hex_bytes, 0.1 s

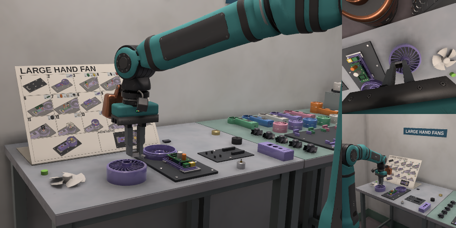R -86 297 982, -1 100 -1, -87 -1 -50, 19. Camera 373, 0 20 98, 100 -2 0

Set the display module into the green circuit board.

7AD6A88047FE8037E8E97
